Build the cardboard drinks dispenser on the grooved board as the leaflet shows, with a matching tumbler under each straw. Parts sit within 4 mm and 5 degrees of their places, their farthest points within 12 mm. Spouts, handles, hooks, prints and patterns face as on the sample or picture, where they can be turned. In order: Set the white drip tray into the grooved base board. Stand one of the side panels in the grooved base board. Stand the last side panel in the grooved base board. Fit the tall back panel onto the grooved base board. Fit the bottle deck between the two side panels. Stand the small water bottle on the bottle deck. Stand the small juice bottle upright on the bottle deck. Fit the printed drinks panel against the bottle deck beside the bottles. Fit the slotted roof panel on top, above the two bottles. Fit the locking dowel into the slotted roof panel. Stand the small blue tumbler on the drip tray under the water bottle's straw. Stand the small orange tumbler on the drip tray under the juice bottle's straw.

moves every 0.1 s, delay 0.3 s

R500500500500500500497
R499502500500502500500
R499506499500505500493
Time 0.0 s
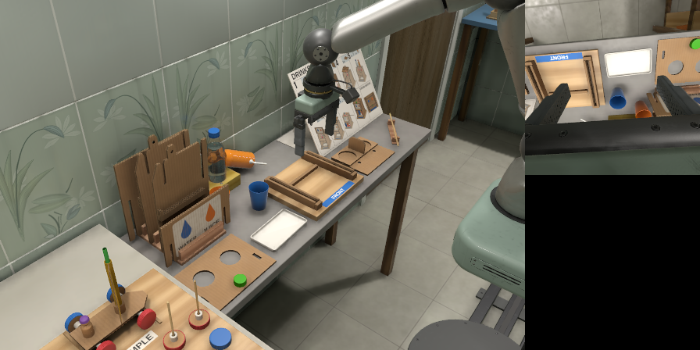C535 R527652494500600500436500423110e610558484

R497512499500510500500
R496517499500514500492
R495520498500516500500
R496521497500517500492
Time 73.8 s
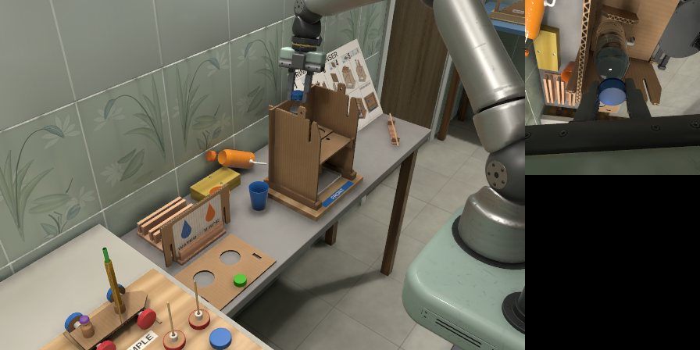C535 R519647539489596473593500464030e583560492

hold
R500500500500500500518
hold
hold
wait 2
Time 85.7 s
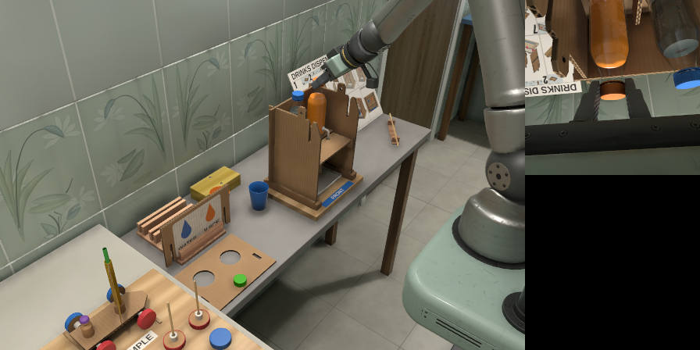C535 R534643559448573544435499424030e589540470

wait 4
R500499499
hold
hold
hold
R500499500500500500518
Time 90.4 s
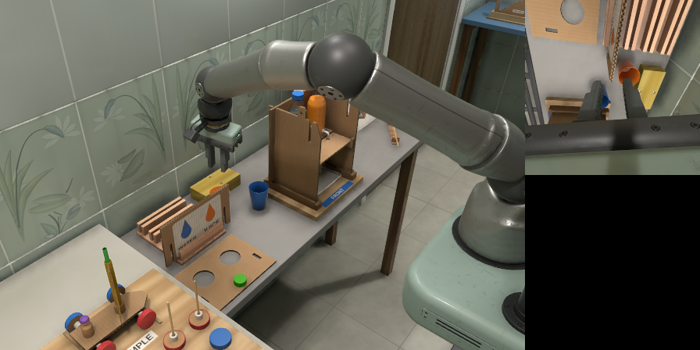C535 R467669492498599511412493547025e526574424

R487510488496506500500
R494504495498503500500
hold
hold
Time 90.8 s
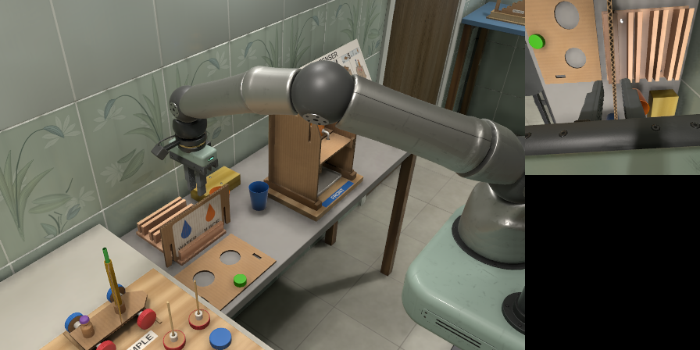C535 R457677482500600502422499562022e520585426

hold
R500510500
R500519500
R500523501
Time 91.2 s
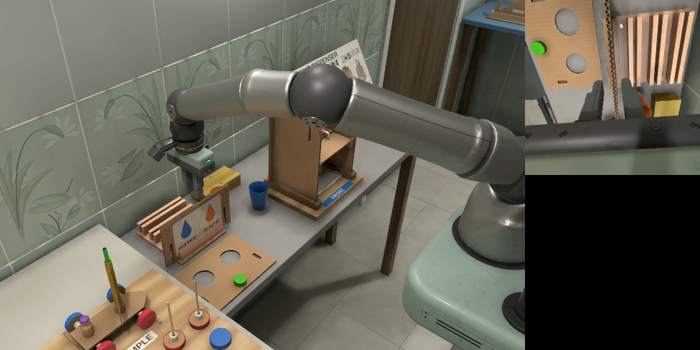C535 R455678481500600500423500564022e520587426

R500522501
R500521500
R500518500
R500510501e498507499
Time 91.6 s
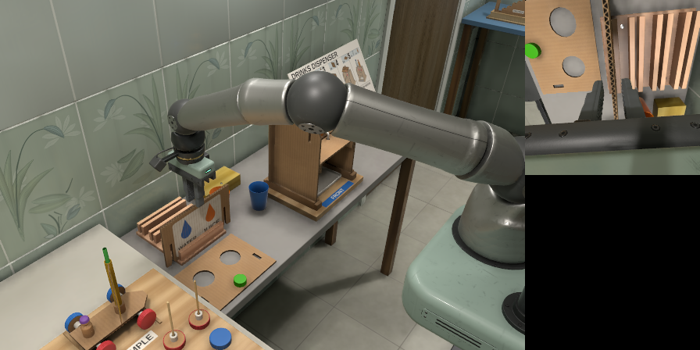C535 R455685481501600500423500564022e519590427

Re499503498
hold
R500500500500500501478
hold
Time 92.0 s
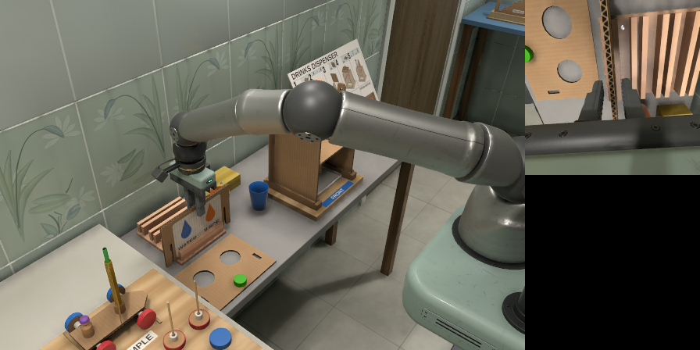C535 R455692481500600500423500564022e517595428

hold
hold
hold
hold
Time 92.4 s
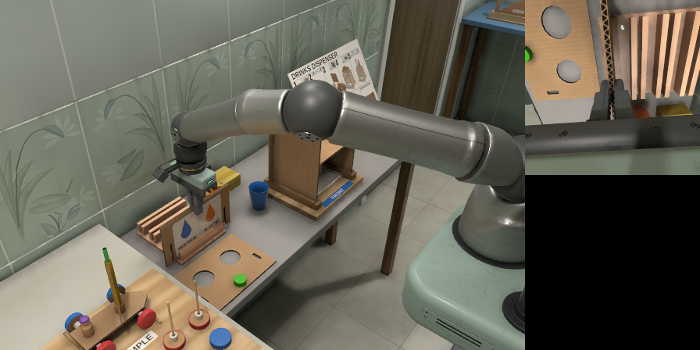C535 R455692481500600500423500564005e517594427

R500485500
R501470500
R506466501
R513468503500500499500
R522465507
R531462509e516466493
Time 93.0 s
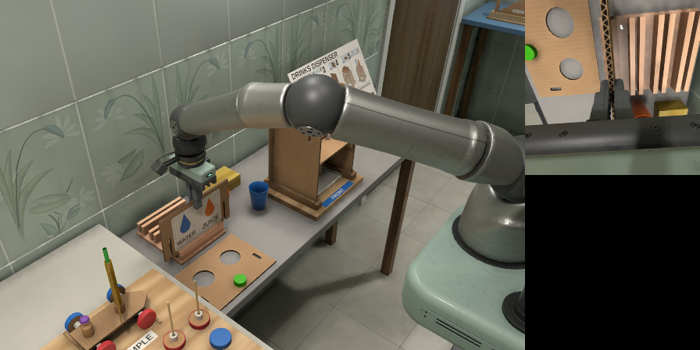C535 R456686481499600500423499564005e518590427

R534460509e518465493
R534460509e520466494
R534460510e521467496
R534460510e523469497
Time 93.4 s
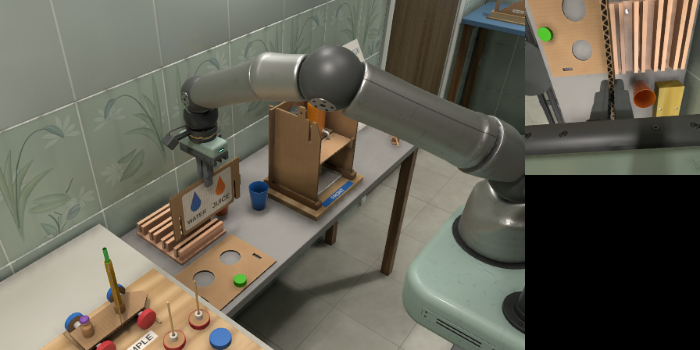C535 R465671484500600500423500564005e524577424

R534460510e524470498
R534460509e525471499
R534460510e526472499
R534461509e526475499
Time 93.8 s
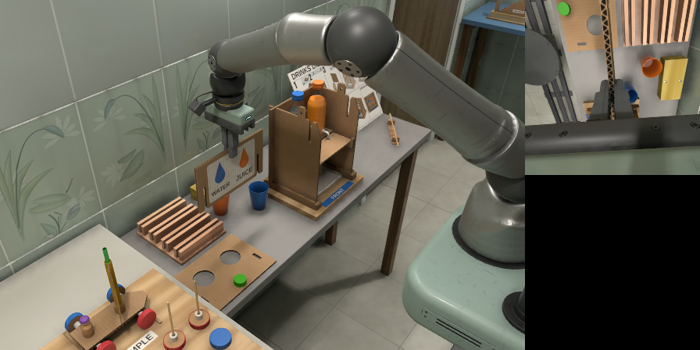C535 R480653488500600500423500564005e534562422

R533461509e527477500
R533461511e527478501
R532468515e522483504
R531478519
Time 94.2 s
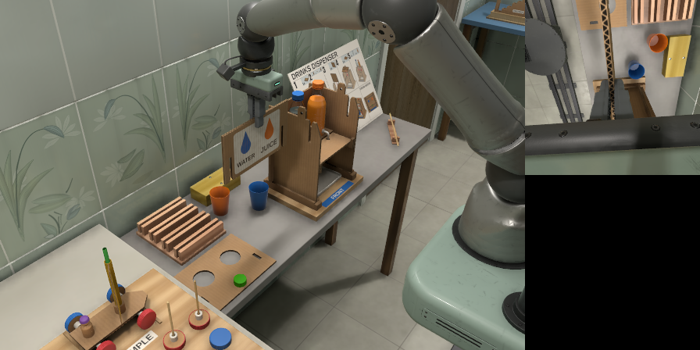C535 R495635492500600500423500564005e545550422

R531488527
R532495535
R533499540
R534499541
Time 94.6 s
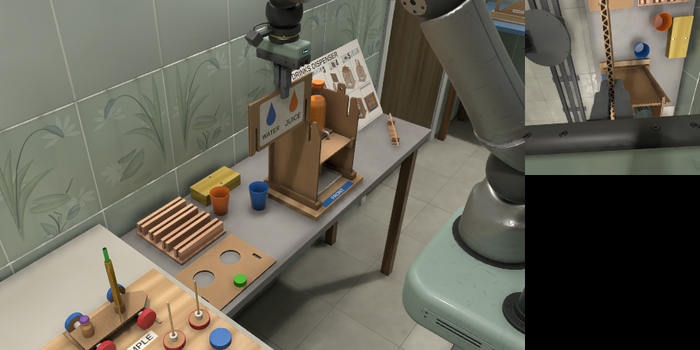C535 R507622497500600500423500564005e555542424

R534499541e498504525
R534499540e497506526
R532500539
R531500536
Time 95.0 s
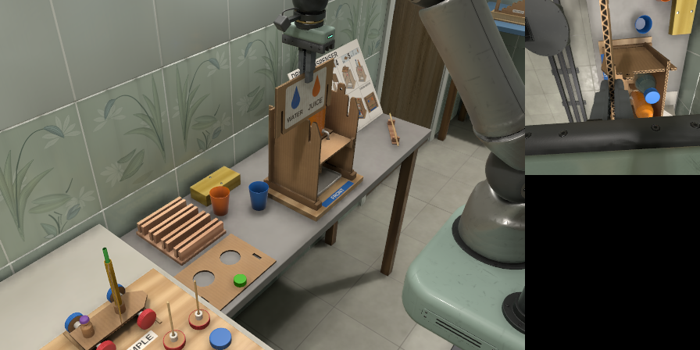C535 R523620515500600500423500564005e557541434

R523499528
R514500518
R507500508
hold
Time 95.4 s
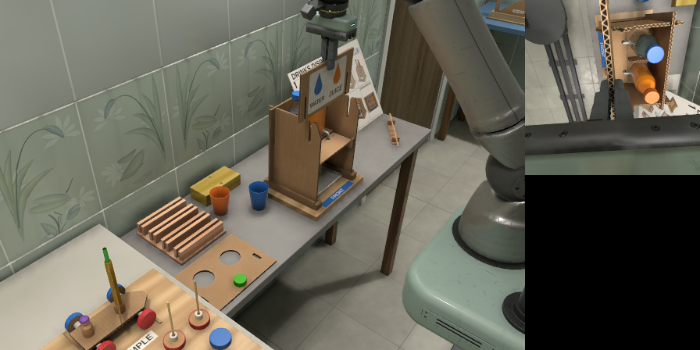C535 R538620532500600500423500564005e557544445

hold
hold
R499509501
R499520501
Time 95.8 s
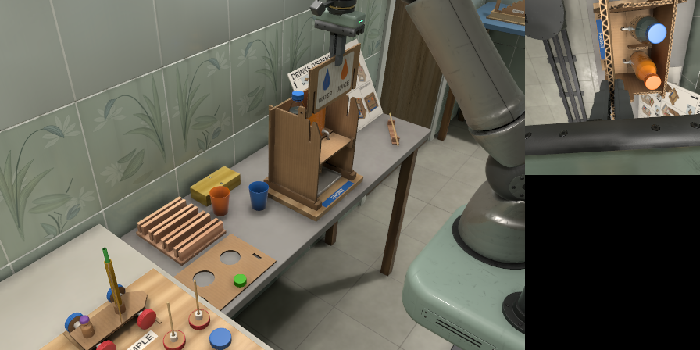C535 R542620537500600500423500564005e557545449

R499528501500501500500
R501531500
R500532500
R500537501e487512504
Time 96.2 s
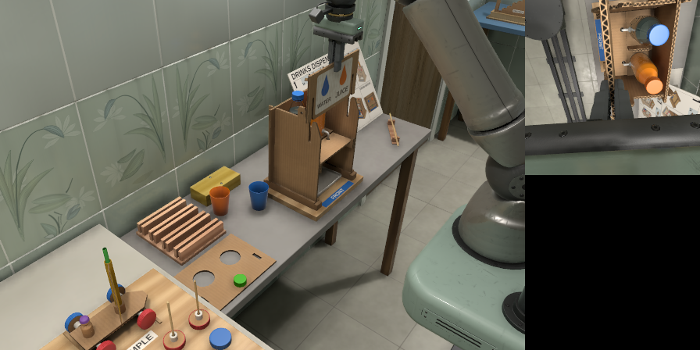C535 R541624537500600500423500564005e556546450

R499536500
R499536499
R498547499
R497502502500500500500
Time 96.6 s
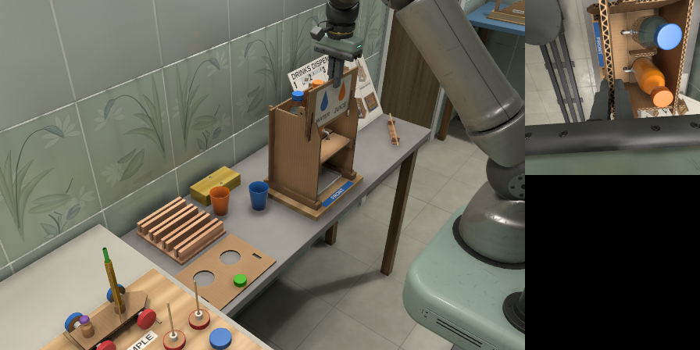C535 R542635538497600498424499565005e554549453

hold
hold
hold
hold
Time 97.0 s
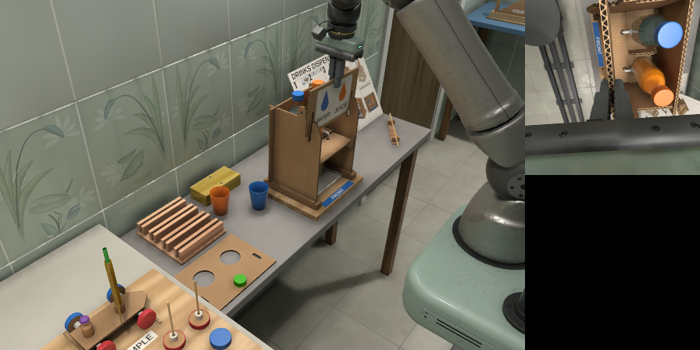C535 R542635538497600498424499565005e554549454

R498500500501500499500
R498499499502500498500
R497497499502500497500
R498496499502500498500
R499497500502500499500
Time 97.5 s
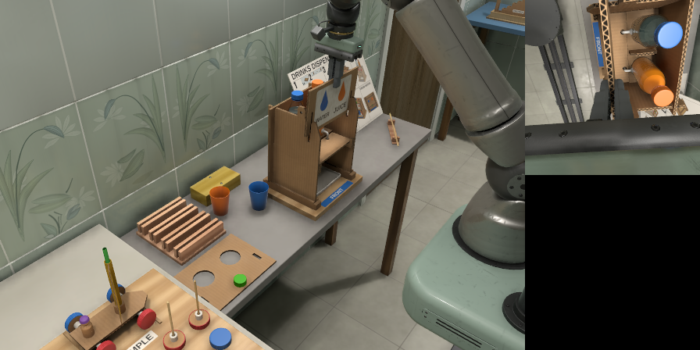C535 R542635538497600498424499565005e554549454

hold
hold
hold
R500501500
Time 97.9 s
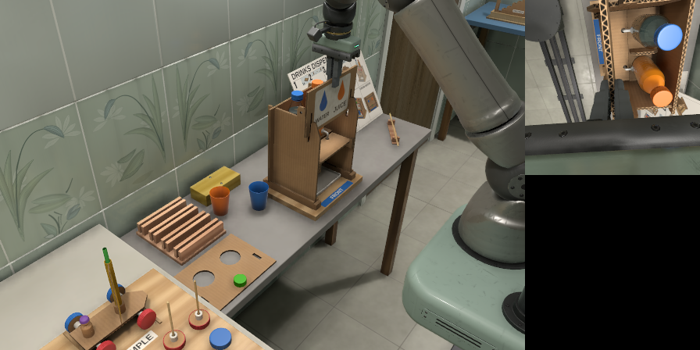C535 R541635538500600500424500565005e553549452

R500503500
R500506501
R500508501
R500510501
R500512501
R500513501501500499500
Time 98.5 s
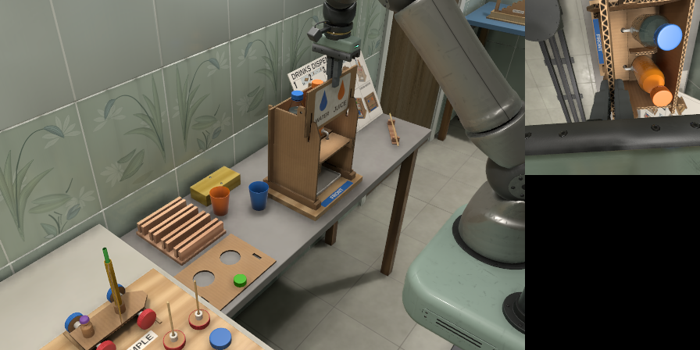C535 R541635538500600500424500565005e553549452

R500513501
R500512501
R500512501
R500513502
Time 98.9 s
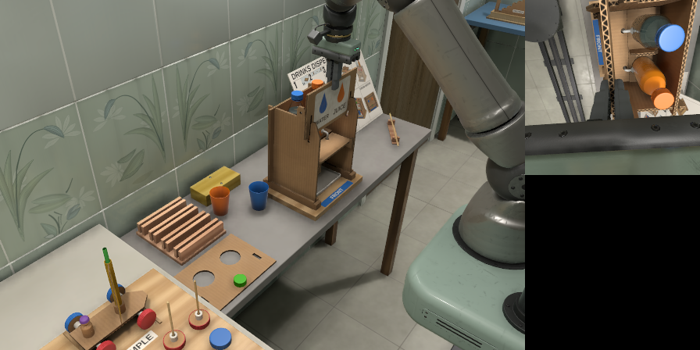C535 R541636538500600500424500565005e553550453

R500513502
R500513501
R501512501
R500512501
